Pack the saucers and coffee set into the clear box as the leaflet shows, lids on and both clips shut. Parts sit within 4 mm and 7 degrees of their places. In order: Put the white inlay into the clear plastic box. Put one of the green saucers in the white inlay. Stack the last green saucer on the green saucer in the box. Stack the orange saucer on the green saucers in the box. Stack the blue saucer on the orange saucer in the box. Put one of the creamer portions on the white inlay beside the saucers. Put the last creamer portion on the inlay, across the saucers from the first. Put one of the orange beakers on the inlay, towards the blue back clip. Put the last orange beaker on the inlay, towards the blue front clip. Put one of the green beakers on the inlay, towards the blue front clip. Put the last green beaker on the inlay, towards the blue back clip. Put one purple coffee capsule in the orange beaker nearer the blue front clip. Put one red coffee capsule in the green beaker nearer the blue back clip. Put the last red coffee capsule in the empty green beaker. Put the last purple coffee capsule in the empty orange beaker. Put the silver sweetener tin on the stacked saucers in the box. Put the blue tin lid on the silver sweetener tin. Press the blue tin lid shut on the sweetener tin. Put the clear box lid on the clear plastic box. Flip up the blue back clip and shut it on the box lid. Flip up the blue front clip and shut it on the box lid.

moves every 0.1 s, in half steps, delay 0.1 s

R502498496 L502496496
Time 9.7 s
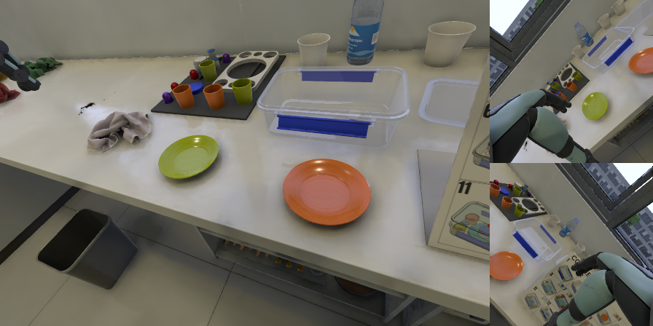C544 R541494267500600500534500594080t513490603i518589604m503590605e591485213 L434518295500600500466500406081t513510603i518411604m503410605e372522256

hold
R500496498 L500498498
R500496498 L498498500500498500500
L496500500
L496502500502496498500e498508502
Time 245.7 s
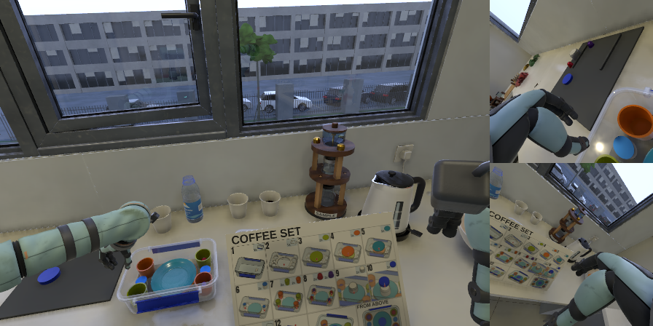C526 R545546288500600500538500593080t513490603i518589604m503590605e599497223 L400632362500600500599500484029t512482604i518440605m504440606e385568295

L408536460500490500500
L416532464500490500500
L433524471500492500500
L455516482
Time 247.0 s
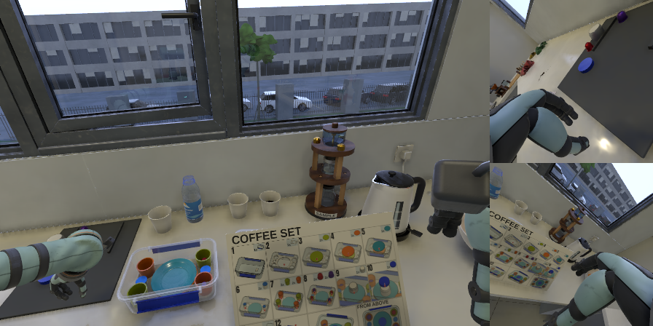C526 R545547288500600500538500593080t513490603i518589604m503590605e599497223 L377642352500600500600500493029t512482604i518440605m504440606e379564288

hold
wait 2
B498503498
B495508495
B491514491
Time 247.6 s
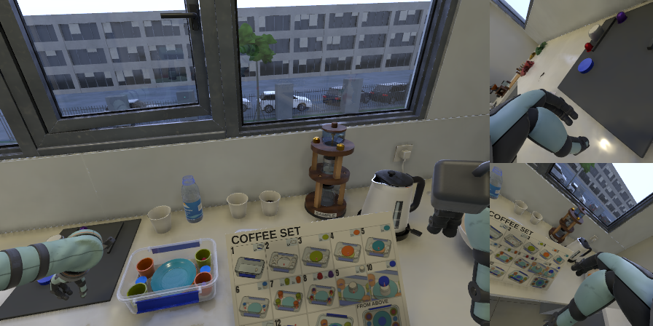C526 R545547288500600500538500593080t513490603i518589604m503590605e597497223 L377642352499600500600501493029t512482604i518440605m504440606e378564287

L496498496500500498500 B487520488
B483526484
B480532481
B477537478
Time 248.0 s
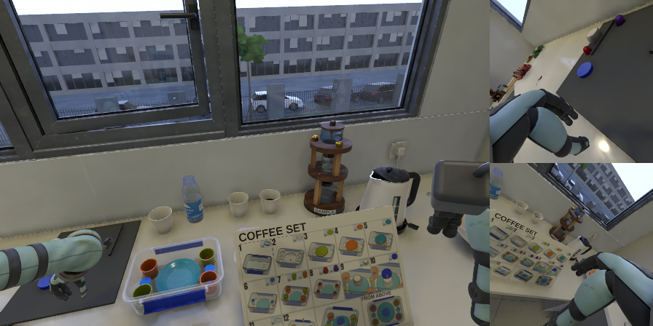C526 R545546287500600500538500593080t513490603i518589604m503590605e598497223 L377642352500600500600500493029t512482604i518440605m504440606e378564287

B474541474
B472546472
B470550470
B468553468
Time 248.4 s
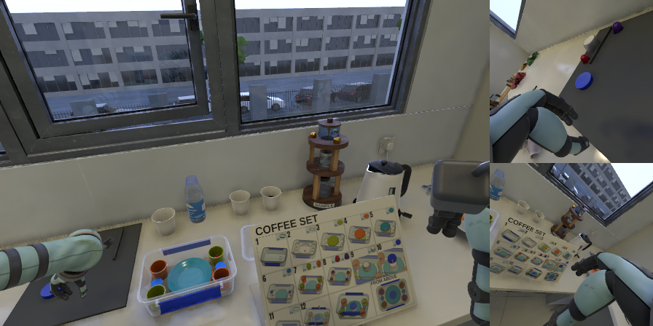C526 R545547288500600500538500593080t513490603i518589604m503590605e598497224 L377642352500600499600500493029t512482604i518440605m504440606e378564288

B466556466
B465558465
B464559464
B463560463
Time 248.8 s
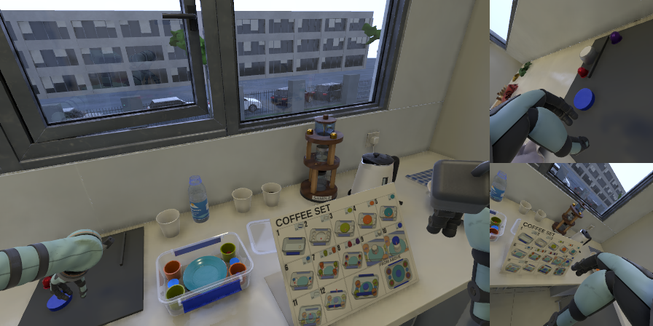C526 R545547288500600500538500593080t513490603i518589604m503590605e598497224 L377642353500600499600500493029t512482604i518440605m504440606e379564288

B463560463
B464560464
B465559464
B465557465
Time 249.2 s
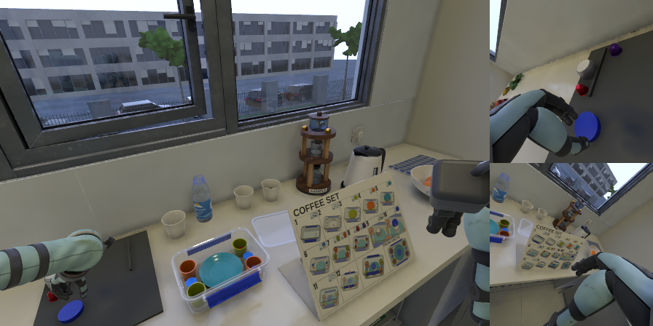C526 R545546288500600500538500593080t513490603i518589604m503590605e599497224 L377642353500600500600500493029t512482604i518440605m504440606e380565288

B466554467
B469551469
B471548471
B473544473
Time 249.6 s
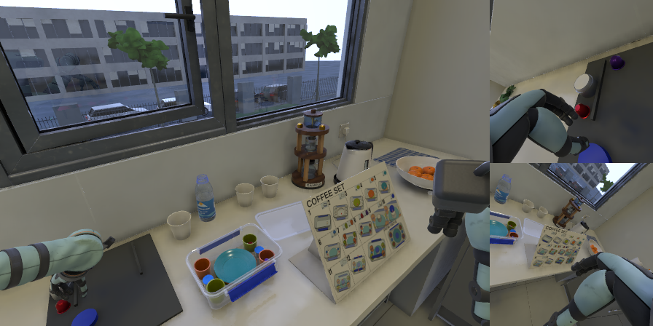C526 R546546288500600500538500593080t513490603i518589604m503590605e600497224 L378642353500600500600500493029t512482604i518440605m504440606e380564288

B476539476
B479534479
B482528483
B485522486
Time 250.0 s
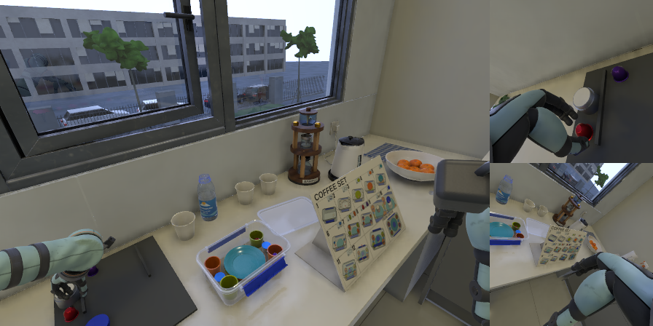C526 R546546288500600500538500593080t513490603i518589604m503590605e600497223 L378643353500600499600499493029t512482604i518440605m504440606e381564288

B489517490
B493511493
B497505497
hold
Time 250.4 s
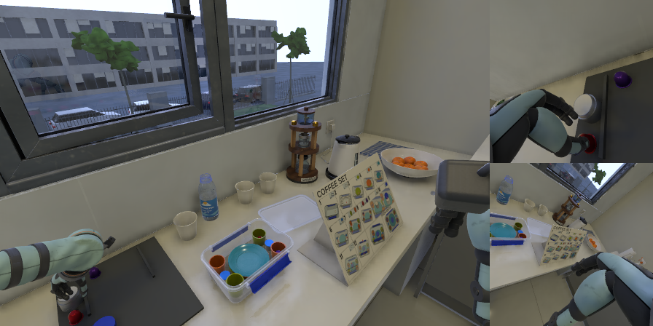C526 R546546288500600500538500593080t513490603i518589604m503590605e600498224 L378643353500600499600500493029t512482604i518440605m504440606e380564288

hold
hold
hold
hold
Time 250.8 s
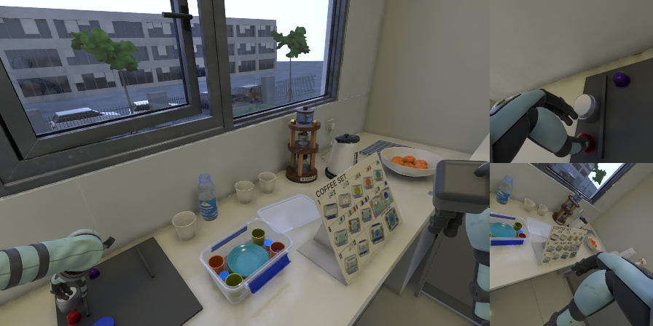C526 R545547288500600500538500593080t513490603i518589604m503590605e598497223 L377642352500600499600500493029t512482604i518440605m504440606e379564287

hold
hold
hold
L497504474500496500500t500503500i500496500m500496500
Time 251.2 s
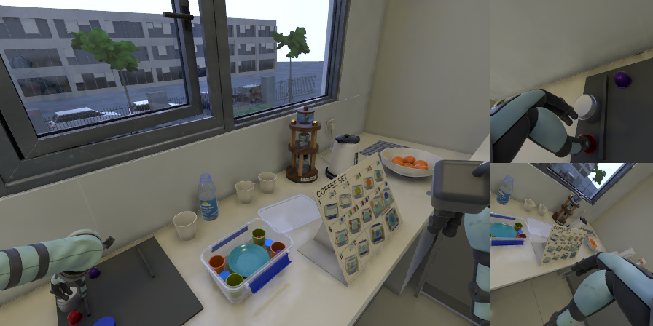C526 R545547288500600500538500593080t513490603i518589604m503590605e599497223 L377642352500600499600500493029t512482604i518440605m504440606e379564288

L490516454502494500500
L492532464i500497500
L497544482
L500542494
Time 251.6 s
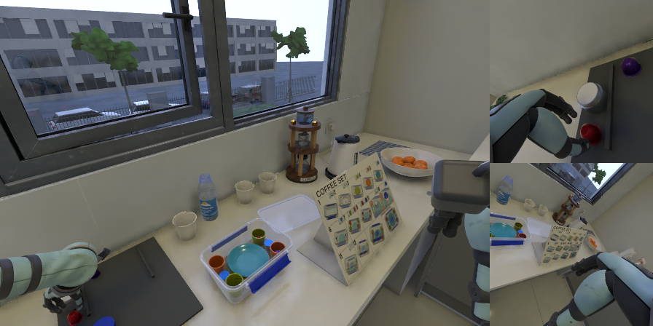C526 R545546288500600500538500593080t513490603i518589604m503590605e599497224 L376650346500600500600500496035t512484604i518436605m504436606e378565286

L502530498
L502514498500500502500
hold
hold
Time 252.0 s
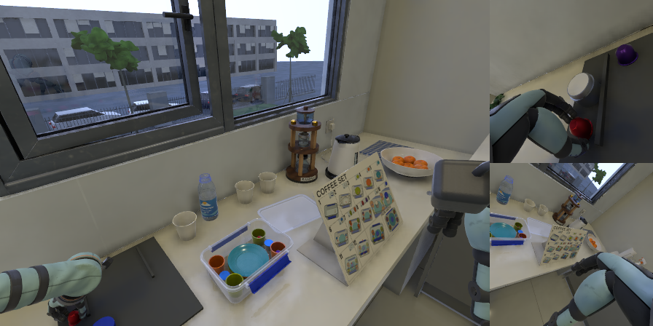C526 R545547288500600500538500593080t513490603i518589604m503590605e599497223 L376654346500600500600500496036t512484604i518436605m504436606e379569286

L500494498
hold
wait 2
L500496498
hold
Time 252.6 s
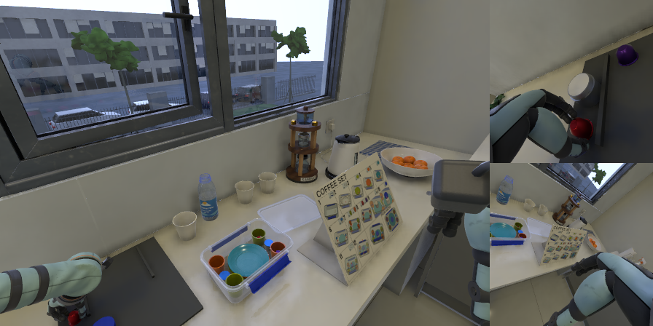C526 R545547288500600500538500593080t513490603i518589604m503590605e599497224 L376654346500600500600500496036t512484604i518436605m504436606e379569286

L500496498
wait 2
Lt500494500i500505500m500506500
hold
Li500505500m500506500
Lt500496500i500505500m500506500
Lt500496500i500505500m500506500
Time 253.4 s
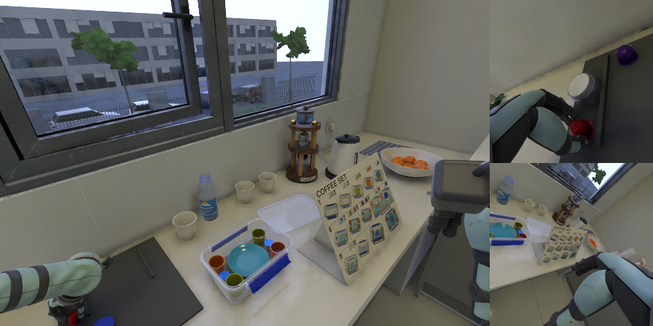C526 R545547288500600500538500593080t513490603i518589604m503590605e599497223 L376654346500600500600500496025t512479604i518441605m504443606e379569286

Lt500501500i500499500m500506500
Lt501497499i500502499m500501499
Lt501492498i500504499m500501498
L500482498t500493499i500503500m500500499
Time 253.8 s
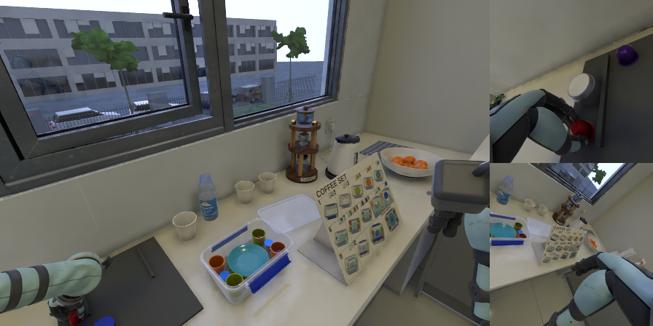C526 R545547288500600500538500593080t513490603i518589604m503590605e599497224 L376654346500600500600500496023t513479605i518443605m504446606e379569286

L500458498m500502499
L514438497500504498500i499504499
L536428500500514498500
L562432503500522500500
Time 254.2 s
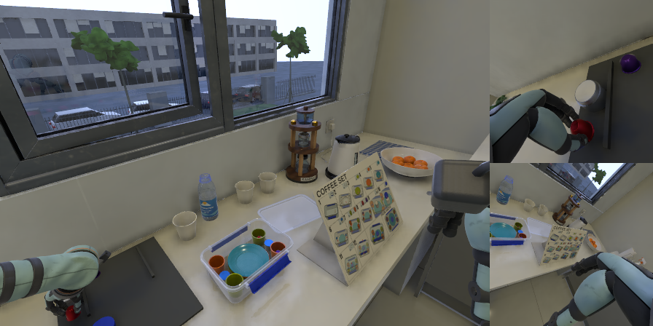C526 R545546288500600500538500593080t513490603i518589604m503590605e599497223 L378645346500600500600500493022t512478605i518443605m503445605e378560285

L582444506500528500500t501494498i500504499
L593452510500534500500t501493498
L595456510500534500500
L592458508500534498500t500493499
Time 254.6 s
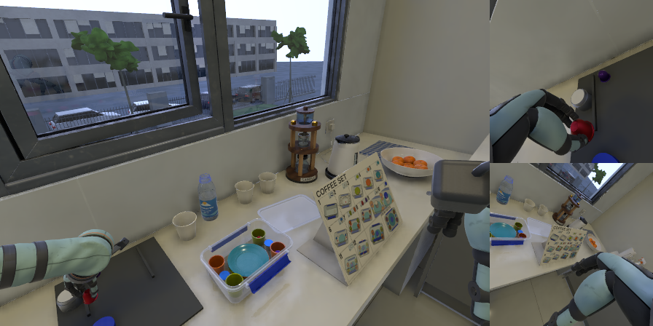C526 R545547288500600500538500593080t513490603i518589604m503590605e599497224 L396633349500600500596500470021t513478604i518443605m503445605e379558287

L594456508500534498500i500505499
L594458508500534500500
L596464508500536500500
L599472510500536500500
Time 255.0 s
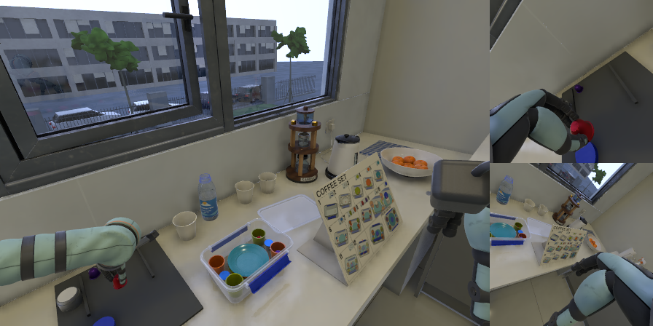C526 R545547288500600500538500593080t513490603i518589604m503590605e599497224 L417625352500600500585500447021t512478605i518443605m503445605e383562293

L601480510500534498500
L598490508500534498500
L598498508500536500500
L600504508500536500500
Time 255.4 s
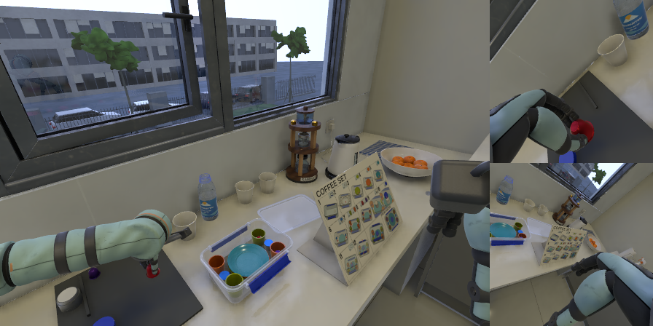C526 R545547288500600500538500593080t513490603i518589604m503590605e598497223 L438622355500600500567500426021t512478605i518443605m503445605e391572301

L602512508500534498500
L600516508502534498500
L598518508502534498500
L598520508500534500500
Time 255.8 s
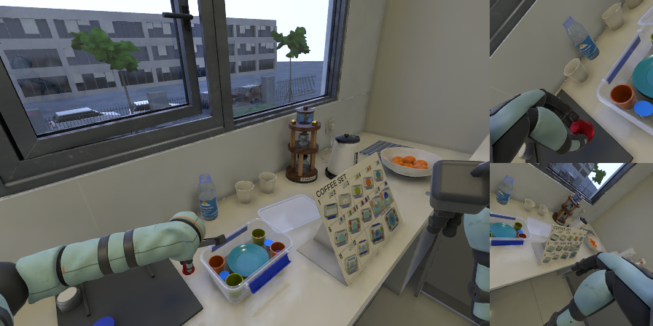C526 R545547288500600500538500593080t513490603i518589604m503590605e598497223 L460625359500600500545500411021t512478605i518443605m503445605e404582309

L598520508500534500500
L586516506502530498500
L566512505502524498500
L540508502500514498500
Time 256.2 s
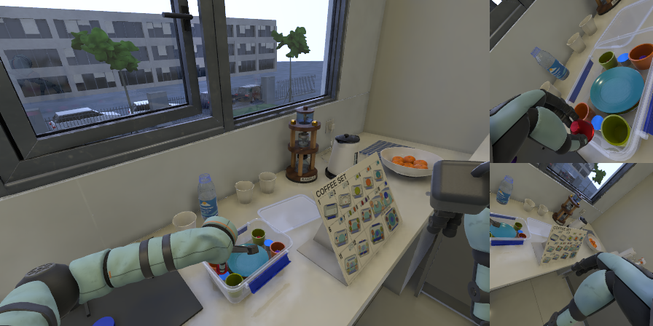C526 R545547288500600500538500593080t513490603i518589604m503590605e598497223 L480630362500600500523500403021t512478605i518443605m503445605e416589313

L516502499500506498500
hold
hold
hold
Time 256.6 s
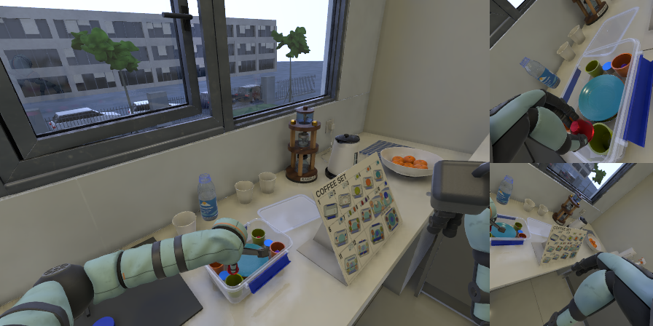C526 R545546288500600500538500593080t513490603i518589604m503590605e598497223 L484631362500600500518500402021t512478605i518443605m503445605e417589313

hold
L500520498502500500500
L498544498
L498546498502500498500
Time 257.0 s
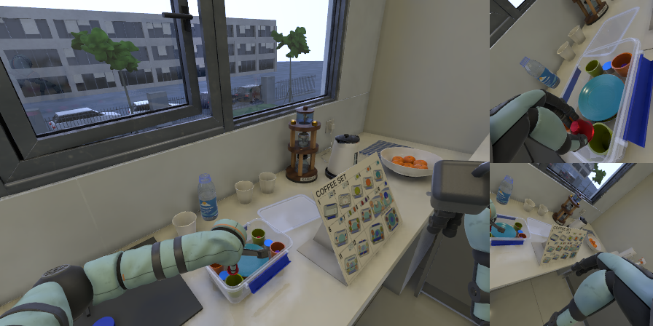C526 R545547288500600500538500593080t513490603i518589604m503590605e598497223 L484634362500600500518500402021t512478605i518443605m503445605e417592312

L498538498
L500532498
L500528498
L500514498
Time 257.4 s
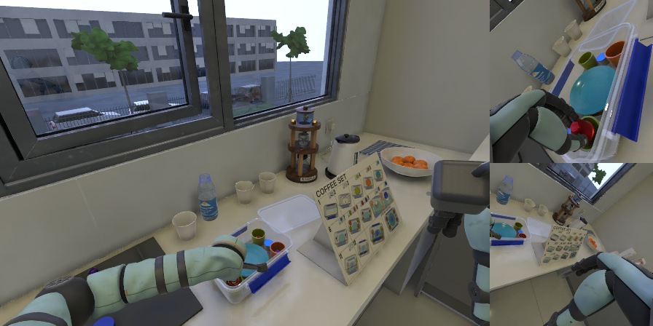C526 R545546288500600500538500593080t513490603i518589604m503590605e598497223 L484643362501600501518500402021t512478605i518443605m503445605e418595311

hold
hold
hold
Lt500497499i500502499m500501500
Lt501500500i500501500m500501500
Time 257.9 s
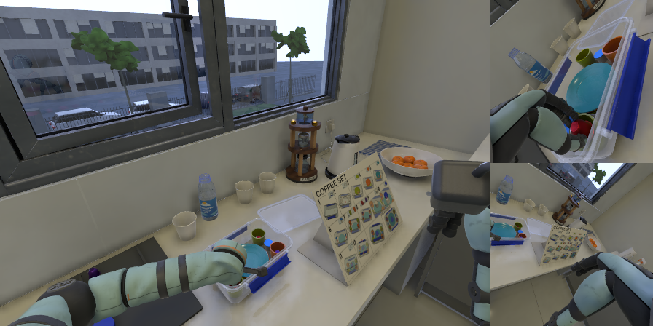C526 R545547288500600500538500593080t513490603i518589604m503590605e598497223 L484645362501600501518501402022t512478605i518443605m503445605e418596310

Lt500501500i500499500m500499500
Lt500501500i500498500m500498500
Lt500502500i500497500m500497500
Lt500503500i500497500m500497500
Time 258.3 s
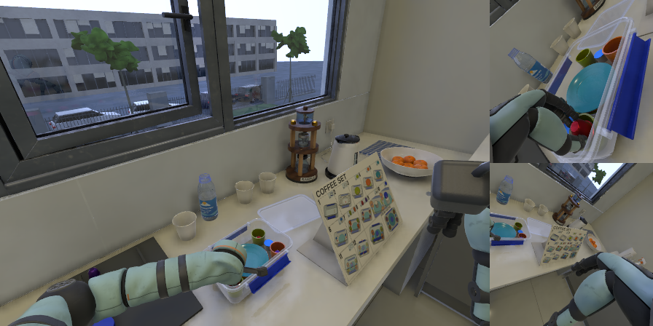C526 R545547288500600500538500593080t513490603i518589604m503590605e598497223 L484645362501600501518501402025t512480605i518441605m503443605e418596310

Lt500502500i500499500m500497500
hold
L500482498
L498456498
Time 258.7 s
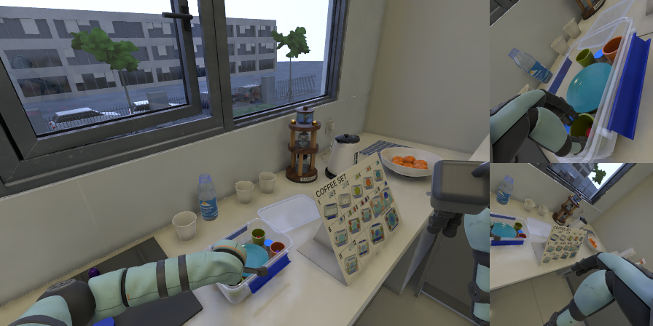C526 R545547288500600500538500593080t513490603i518589604m503590605e598497223 L484643362501600501518501402029t512482605i518440605m503440606e417595311

L476442503500498500500
L442444511500492500500
L417454514500488500500
L405466516500486500500i499500500
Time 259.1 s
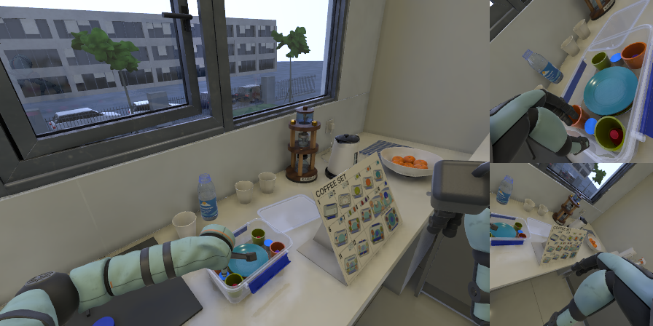C526 R545547288500600500538500593080t513490603i518589604m503590605e598497223 L472632364501600501523501403029t512482605i518440605m503440606e408588310

L399474518498486502500
L399476520498486502500
L399476518500486500500e445454474
L399476518500486500500e447450472
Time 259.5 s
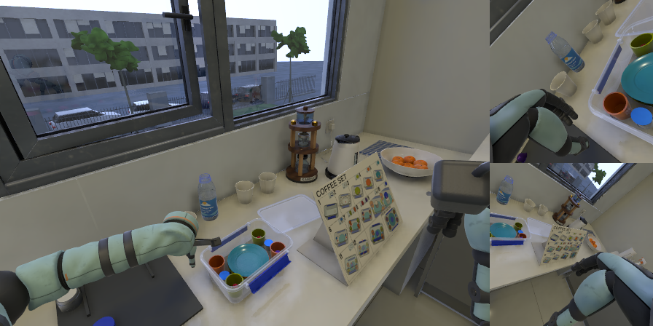C526 R545547288500600500538500593080t513490603i518589604m503590605e598497223 L450628368501600501533500406029t512482605i517440605m503440606e395579303

L399480518500486502500
L399488518500486502500
L399496518500486502500
L399504520500486502500
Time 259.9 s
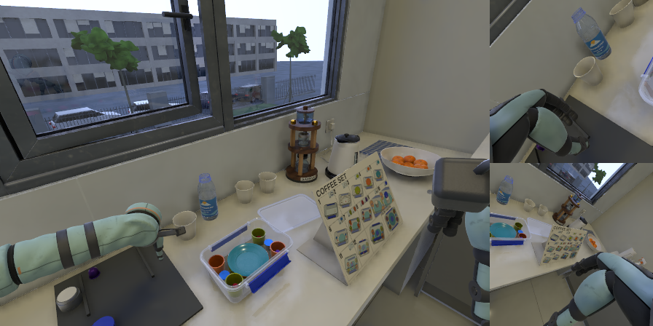C526 R545546288500600500538500593080t513490603i518589604m503590605e598497223 L427625371501600500543500410029t512482605i517440605m503440606e386569296

L399512518500484500500
L401520518502484500500
L403528518502486502500
L403532516500486502500
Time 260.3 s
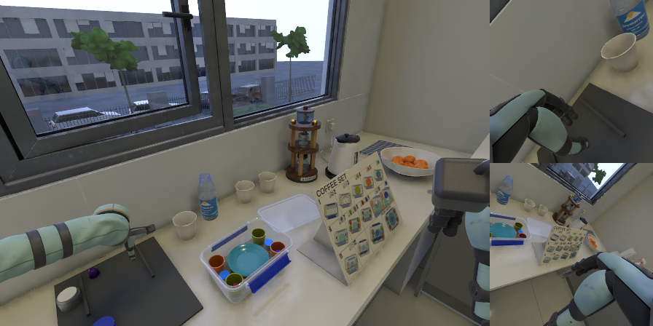C526 R545546288500600500538500593080t513490603i518589604m503590605e599497223 L404630375501600501553500415029t512482605i517440605m503440606e382567291

L405534516500486502500
L405534518500486502500
L405534516500486502500
L407534516500486500500
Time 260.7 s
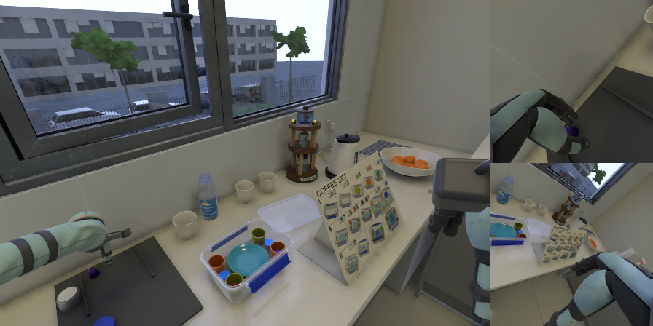C526 R545546288500600500538500593080t513490603i518589604m503590605e599497223 L383639379500600500562500421029t512482605i517440605m503440606e382571290

L419532514502488500500
L436524511502490502500
L462512506
L486504501500498502500
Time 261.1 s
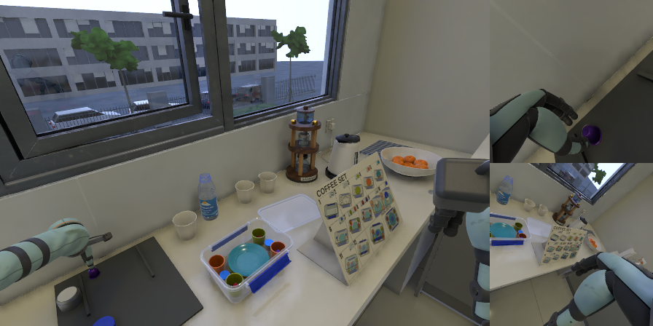C526 R545546288500600500538500593080t513490603i518589604m503590605e599497223 L368645381500600500567500426029t512482605i517440605m503440606e384576292

hold
hold
hold
hold
L502510498t500502500i500498500m500497500
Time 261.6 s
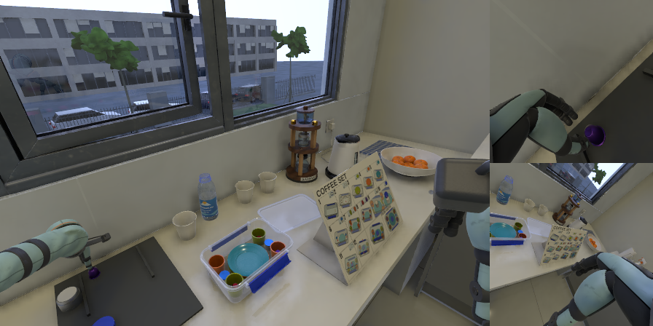C526 R545546288500600500538500593080t513490603i518589604m503590605e599497223 L367645381500600500568500426029t512482605i517440605m503440606e385577293

L502524498t500503500i500497500m500496500
L502526498
L502524498
L500520496
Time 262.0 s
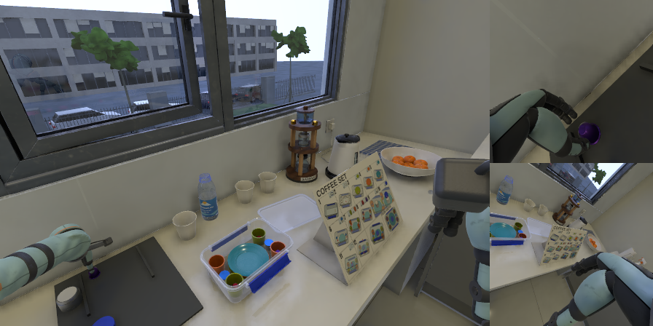C526 R545546288500600500538500593080t513490603i518589604m503590605e599497223 L368650381500600500567500426035t512484605i517437605m503437606e387581293

L502516496
L500508496
hold
L502496498
